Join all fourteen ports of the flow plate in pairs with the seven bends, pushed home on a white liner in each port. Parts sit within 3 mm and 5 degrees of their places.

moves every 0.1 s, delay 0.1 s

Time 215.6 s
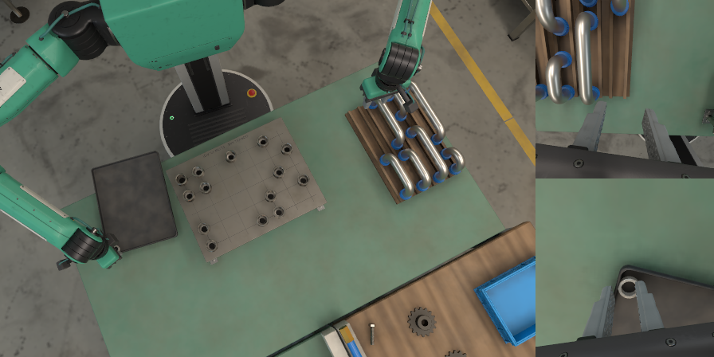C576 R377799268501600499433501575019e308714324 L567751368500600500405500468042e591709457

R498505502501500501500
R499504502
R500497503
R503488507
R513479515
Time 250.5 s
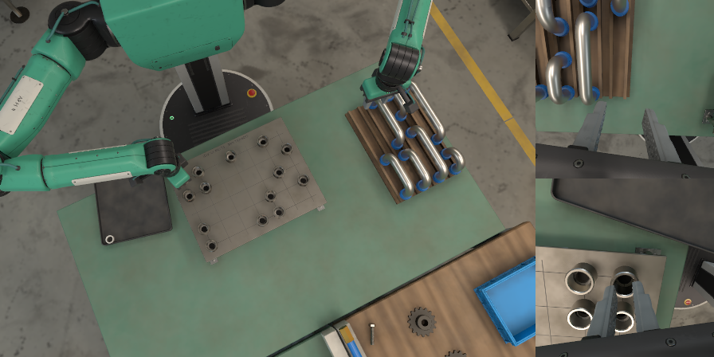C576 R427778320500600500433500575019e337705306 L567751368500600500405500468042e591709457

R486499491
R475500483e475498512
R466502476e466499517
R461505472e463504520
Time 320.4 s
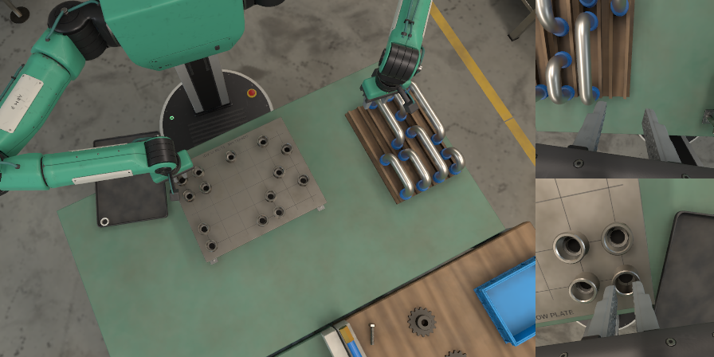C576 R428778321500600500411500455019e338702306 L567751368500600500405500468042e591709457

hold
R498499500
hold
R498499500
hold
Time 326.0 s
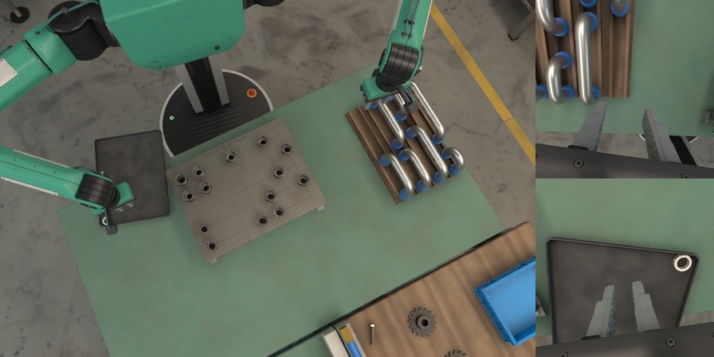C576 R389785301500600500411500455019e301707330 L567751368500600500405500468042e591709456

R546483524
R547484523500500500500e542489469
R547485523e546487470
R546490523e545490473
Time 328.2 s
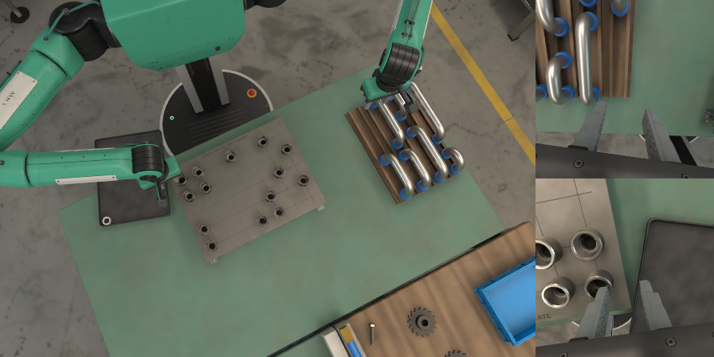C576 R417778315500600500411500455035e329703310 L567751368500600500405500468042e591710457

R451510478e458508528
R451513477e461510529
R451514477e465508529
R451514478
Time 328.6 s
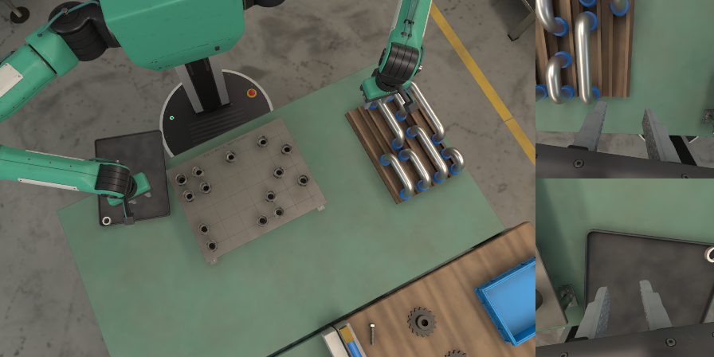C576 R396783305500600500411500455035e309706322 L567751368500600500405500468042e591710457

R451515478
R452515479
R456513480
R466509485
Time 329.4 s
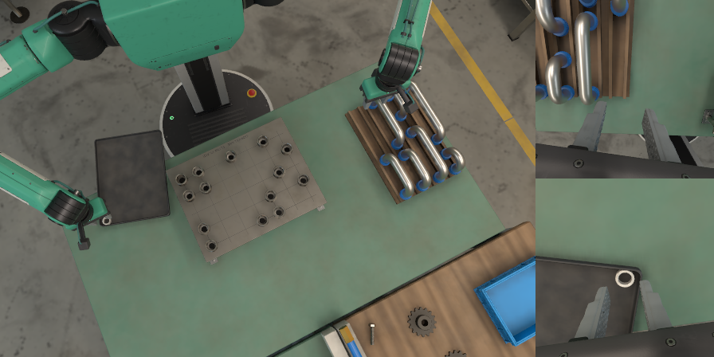C576 R367792291500600500411500455035e292711341 L567751368500600500405500468042e591709457

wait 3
R501499501
R501499502
hold
hold
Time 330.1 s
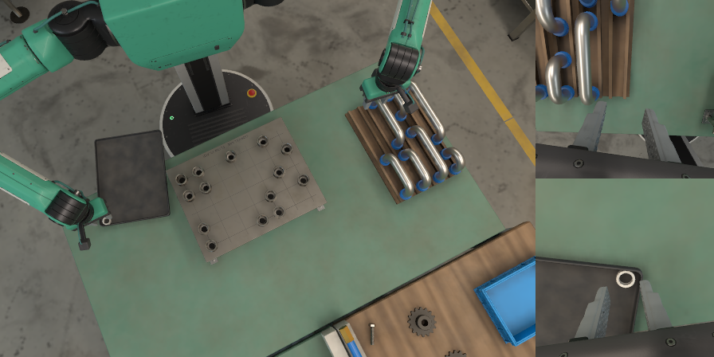C576 R367792291500600500411500455035e292711340 L567751368500600500405500468042e591709457

hold
R499508500
R498515500
R499515501
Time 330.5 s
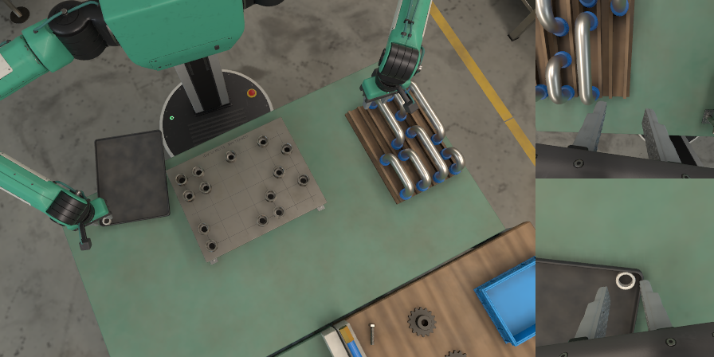C576 R367794291500600500411500455035e293711340 L567751368500600500405500468042e591709457

R500511501
R499508501
R499507501
hold
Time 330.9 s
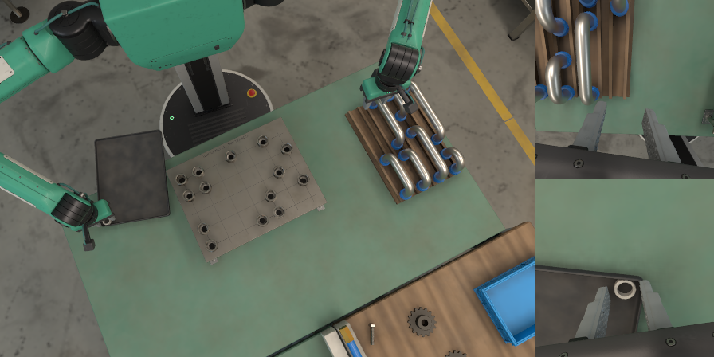C576 R367799291500600500411500455035e293712339 L567751368500600500405500468042e591709457

R499505501500500500484
hold
hold
hold
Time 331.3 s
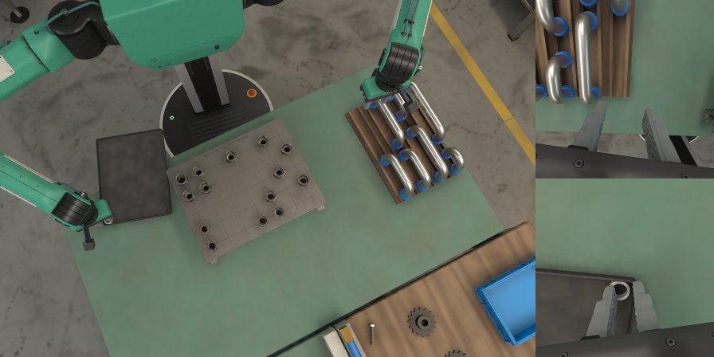C576 R367799291499600499411499455020e294712339 L567751368500600500405500468042e591709456

R500503502
R501497502
R504488504e501494499 Le499500499
R514479508
R525474514
R536477518
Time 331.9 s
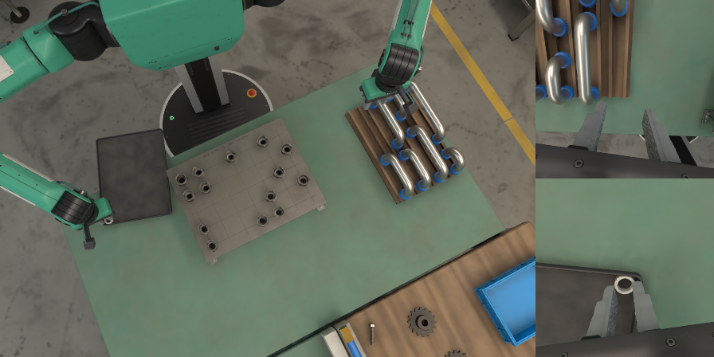C576 R370794292500600500411500455019e294711338 L567751368500600500405500468042e591709457

R543480521
R546483522e525491472
R546483522e528490471
R546482523e533489470
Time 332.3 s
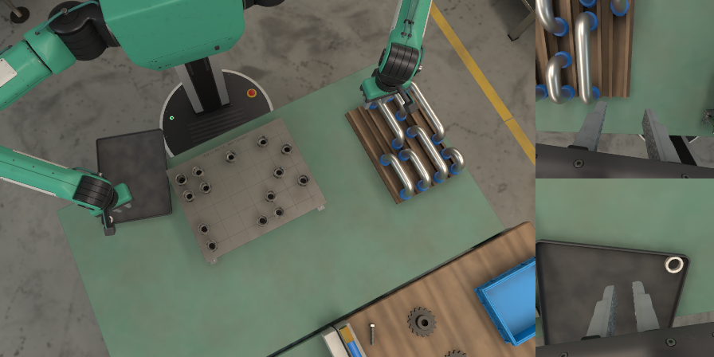C576 R387786301500600500411500455019e302708329 L567751368500600500405500468042e591709457

R545482523
R545484523
R546486523
R545491522e547491473
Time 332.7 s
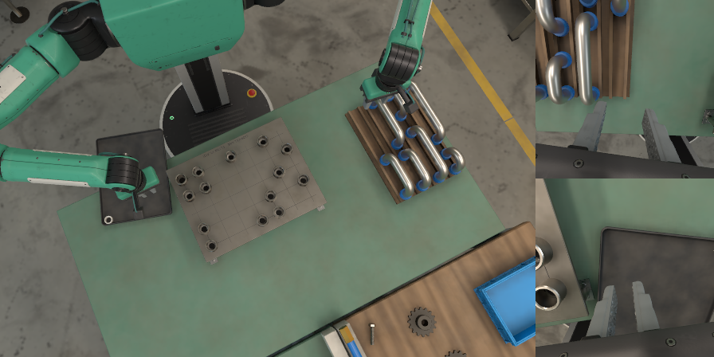C576 R408778311500600500411500455019e317703317 L567751368500600500405500468042e591709457

R542496521
R531502516
R518506510
R507505504
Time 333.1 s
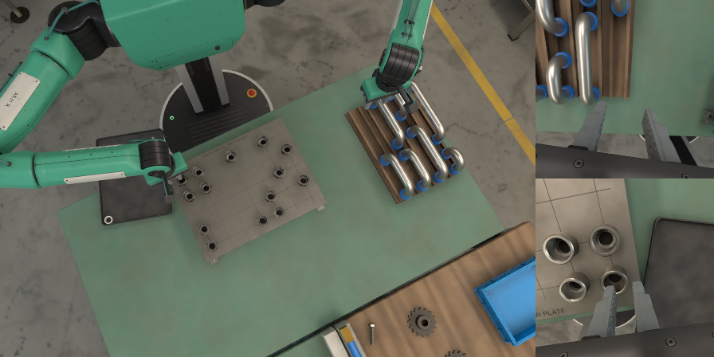C576 R425777320499600500411499455019e336701307 L567751368500600500405500468042e591709457

hold
hold
R499499501
R498499500499500500516
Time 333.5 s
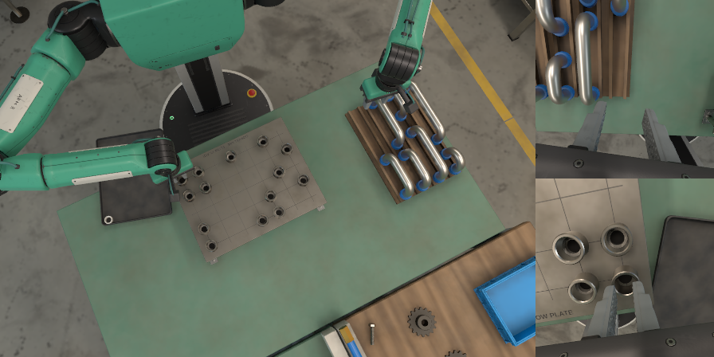C576 R427778320500600500411500455019e338702306 L567751368500600500405500468042e591709457

R491499497
R482499493
R469499487
R457501481
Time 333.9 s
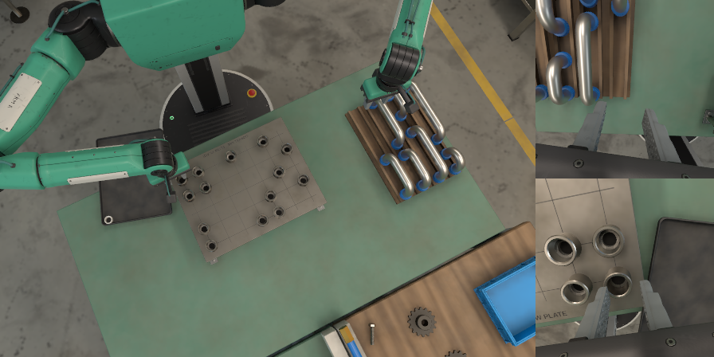C576 R424778319500600500411499455035e334702307 L567751368500600500405500468042e591709457

R452506479e453504527
R451511479501500500500e458506528
R452512478e460508529
R452514477e466508528
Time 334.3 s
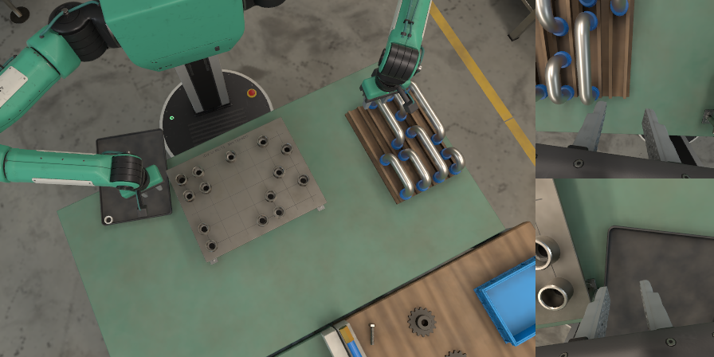C576 R405780310500600500411500455035e314704319 L567751368500600500405500468042e591710457

R452515478e469509528
R452514479e473507527
R453514480
R456514481
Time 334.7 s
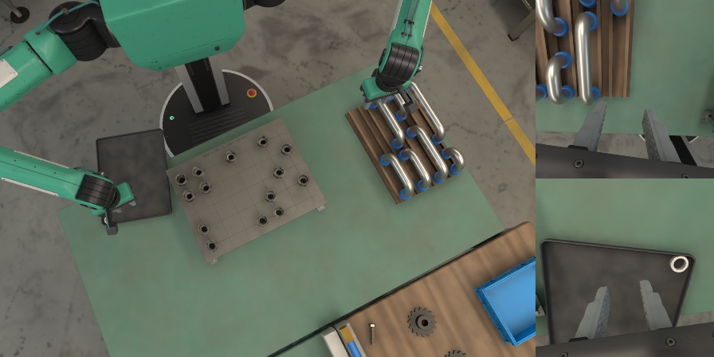C576 R384787299500600500411500455035e300708331 L567751368500600500405500468042e591709457

R467510485
R479506490
R490502496
hold
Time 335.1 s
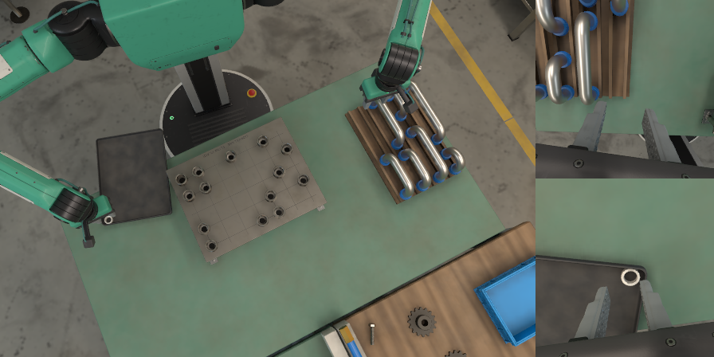C576 R369792292500600500411500455035e293710339 L567751368500600500405500468042e591709457

R500499501
hold
R500501500
R499507500
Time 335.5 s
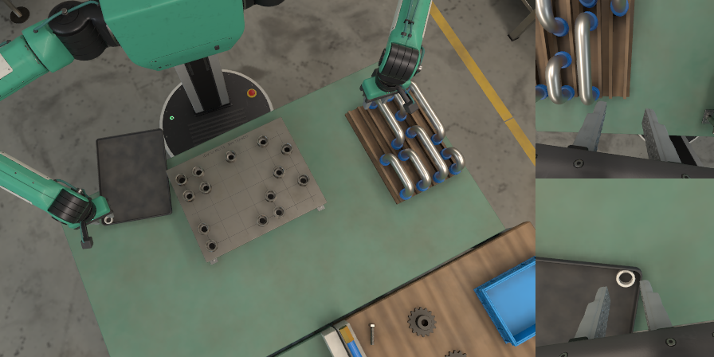C576 R369792292500600500411500455035e293710340 L567751368500600500405500468042e591709457

R499514501
R499514501
R499511501
R499509501
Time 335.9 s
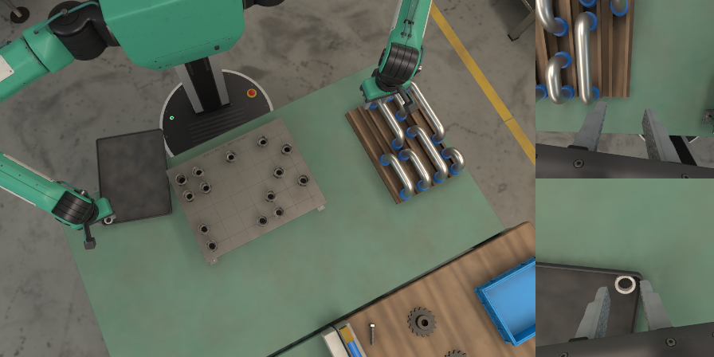C576 R368797292500600500411500455035e294711338 L567751368500600500405500468042e591709457

R500507501
R500504501
hold
R500504501501500499484
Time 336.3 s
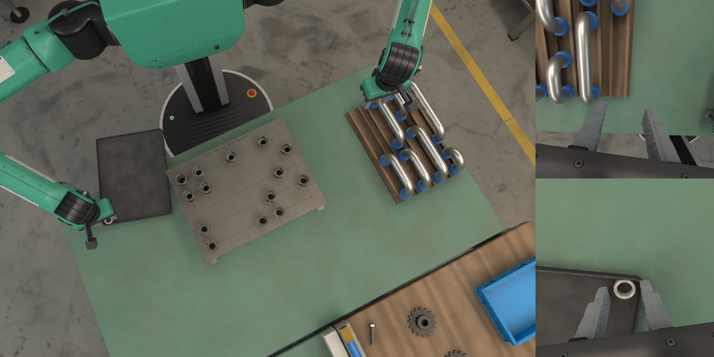C576 R368799292499600499411499455035e294712338 L567751368500600500405500468042e591709457

hold
hold
hold
R501501502
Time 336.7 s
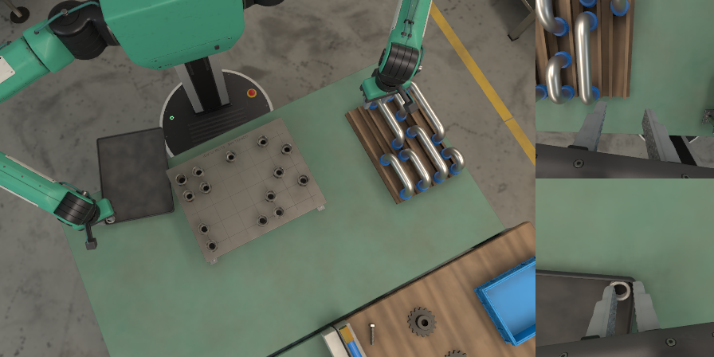C576 R368799291500600499411499455020e294712338 L567751368500600500405500468042e591709456

R502493502
R508484505
R518476511500500500500
R530475516e512491486
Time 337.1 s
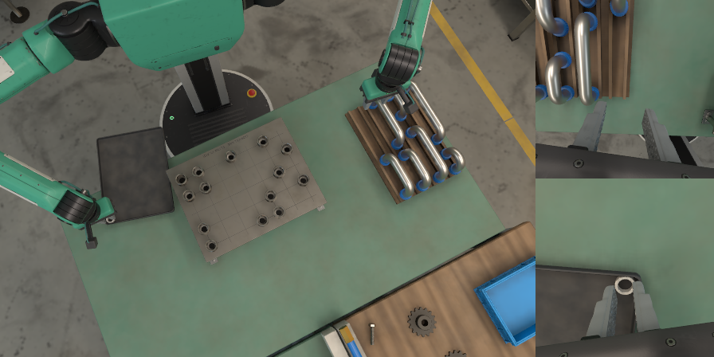C576 R371795293500600500411500455019e294712338 L567751368500600500405500468042e591709457

R539478519e517489479
R544481521e523491474
R545482522500500500500e527492472
R545483523e531492471
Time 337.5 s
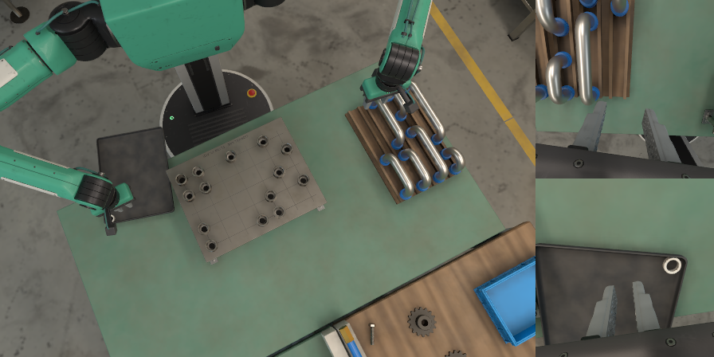C576 R388785301500600500411500455019e301708330 L567750368500600500405500468042e591709456

R544483523e532490472
R544483522e536489472
R545483522e540490472
R545488522e543491473
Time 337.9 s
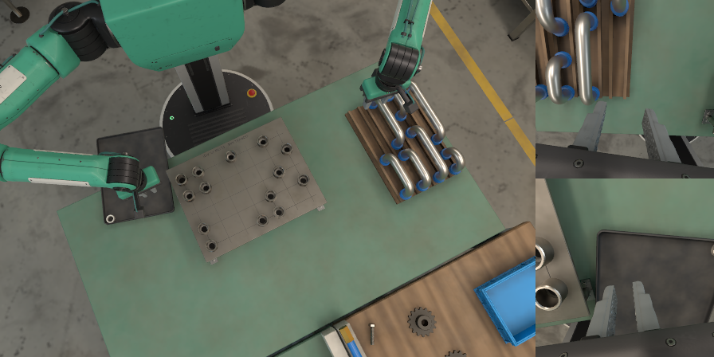C576 R408778311499600500411499455019e315703318 L567751368500600500405500468042e591710456

R544494522
R536500518
R524505512
R512506507
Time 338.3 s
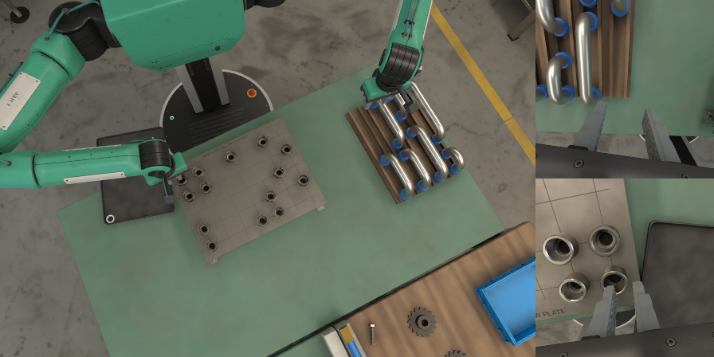C576 R425777320499600500411499455019e334701307 L567751368500600500405500468042e591709457

hold
hold
hold
hold
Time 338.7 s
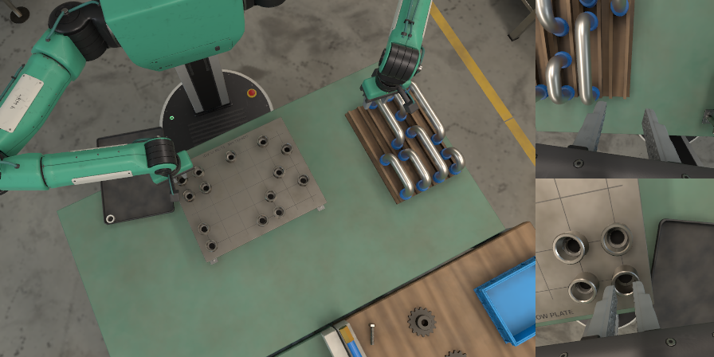C576 R427778321500600500411500455019e338702306 L567751368500600500405500468042e591709457

hold
hold
R498500500
hold
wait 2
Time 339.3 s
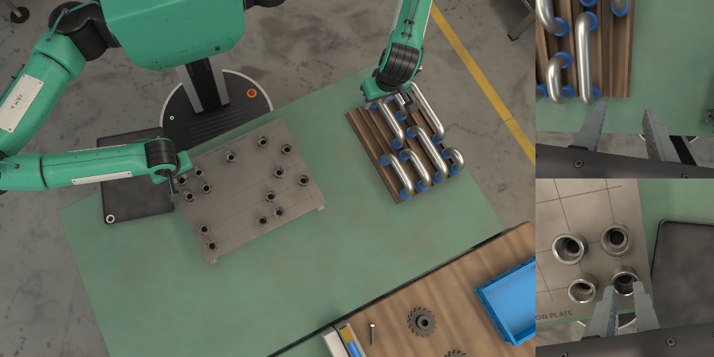C576 R427778320500600500411500455019e338702306 L567751368500600500405500468042e591709457

R491499497499500500516
R482499493
R469499487
R458501482e457502522
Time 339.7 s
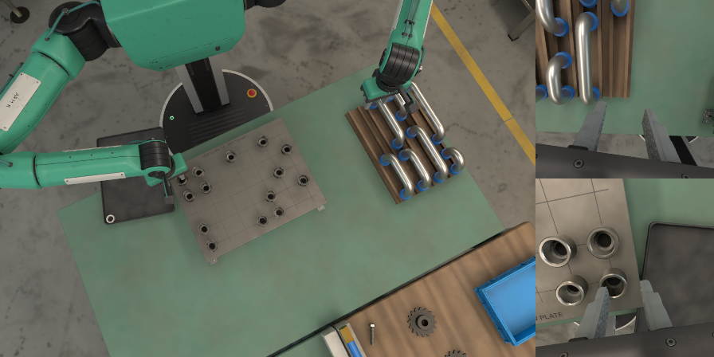C576 R422778318500600499411500455035e334702308 L567751368500600500405500468042e591709457

R453505480e455504526
R452509479501500500500e459507527
R452513479e461508528
R453515479
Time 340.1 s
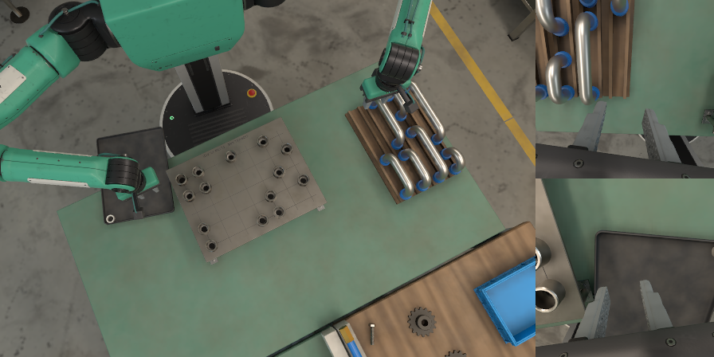C576 R402781308500600501411500455035e314704319 L567750368500600500405500468042e591709457

R453515479
R453515478
R455514479
R458513481
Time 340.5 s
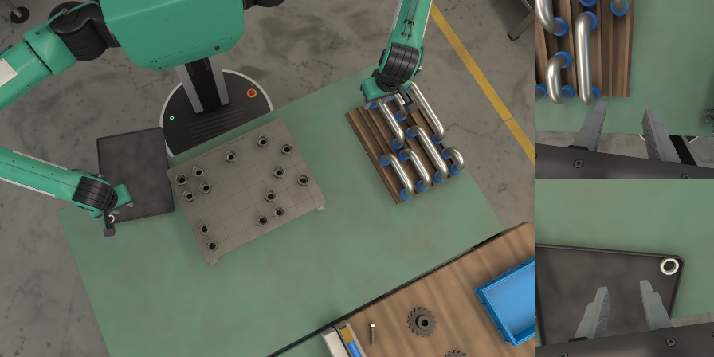C576 R382788298500600500411500455035e300708331 L567751368500600500405500468042e591709457

R468510486
R479506492
R491502496
hold
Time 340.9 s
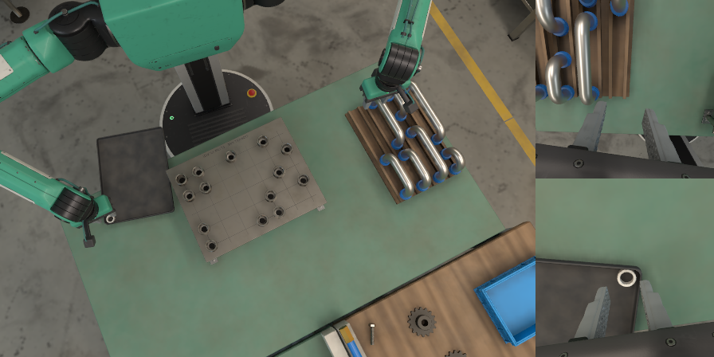C576 R370792292500600500411500455035e293711339 L567751368500600500405500468042e591709457

R500499501
hold
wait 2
R500499501
R501499501
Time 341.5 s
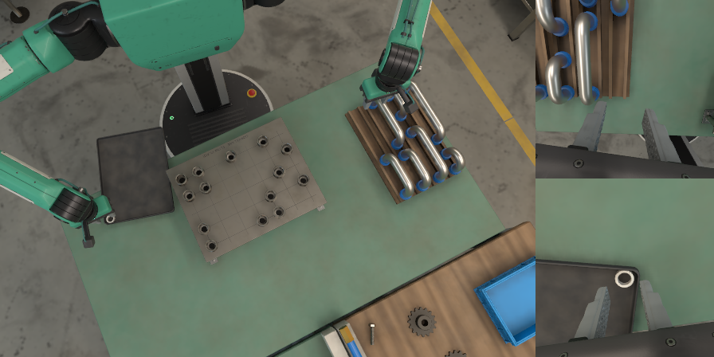C576 R370792292500600500411500455035e293711339 L567751368500600500405500468042e591709456

hold
hold
hold
R499507501e503498497
R498515501
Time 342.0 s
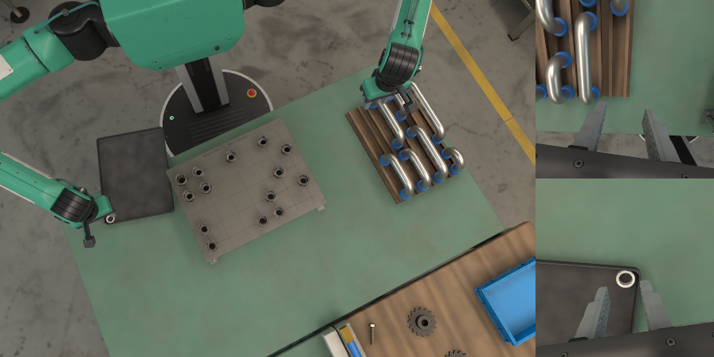C576 R370792292500600500411500455035e293711339 L567751368500600500405500468042e591709457

R499515500
R500511501
R499508501
R499507501
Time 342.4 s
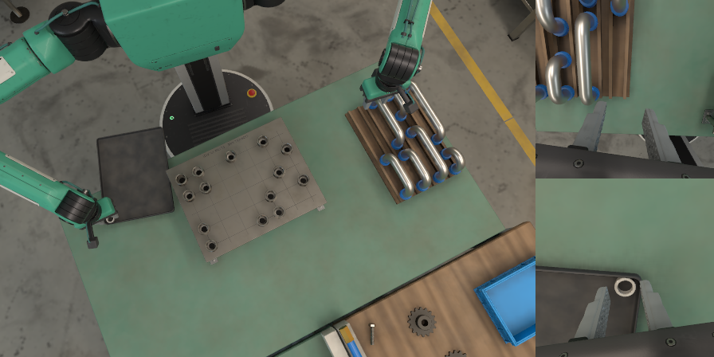C576 R370798292500600500411500455035e295711337 L567751368500600500405500468042e591709456

R500505501
hold
R499504501501500499483
hold
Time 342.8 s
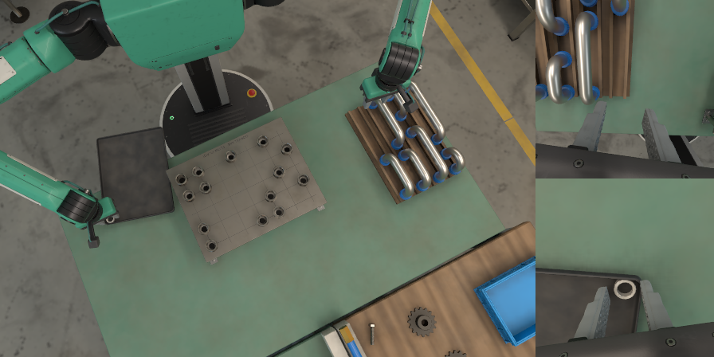C576 R370799292499600499411499455036e295712337 L567751368500600500405500468042e591709456

R500505502
hold
R501501502
R501494503
R508484505
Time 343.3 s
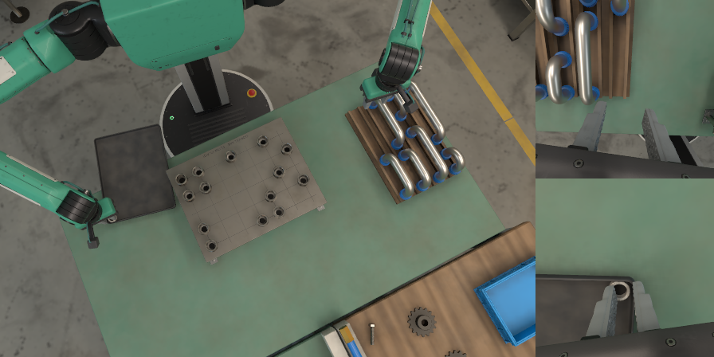C576 R370799292500600500411500455019e295712337 L567751368500600500405500468042e591709456

R518475509500500500500
R529474515
R537478519e517490480
R542482521
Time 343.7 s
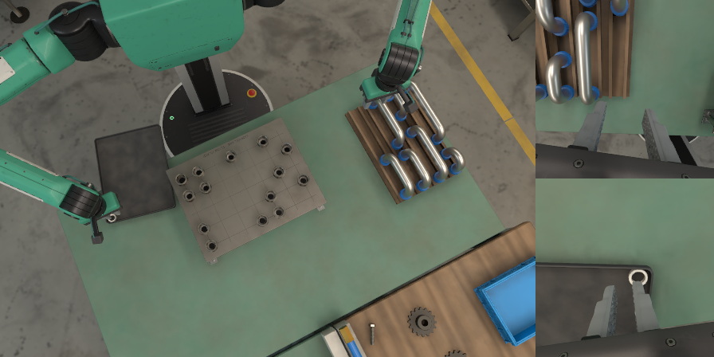C576 R377790296500600500411500455019e297710335 L567750368500600500405500468042e591709457

R544482522
R544483522
R544482522e532489472
R544483522e536488472
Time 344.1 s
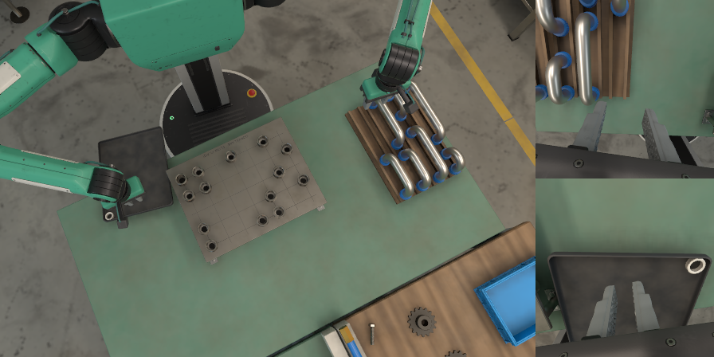C576 R396783305500600500411500455019e308706324 L567751368500600500405500468042e591709456

R544484522e539489473
R544488521e542490474
R543494521
R535500518
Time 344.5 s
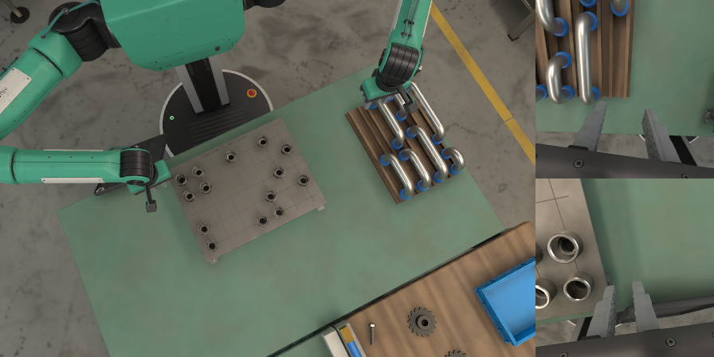C576 R416776315499600500411500455019e325701312 L567751368500600500405500468042e591710456

R523505513499500499500
R511506507
hold
R499500501
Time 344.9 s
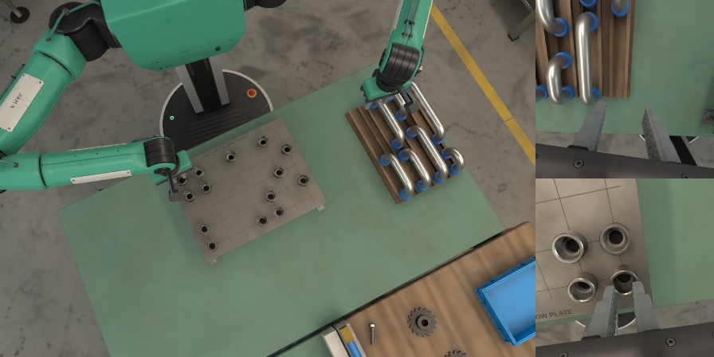C576 R427778321500600500411500455019e338701306 L567751368500600500405500468042e591710457

hold
hold
hold
hold
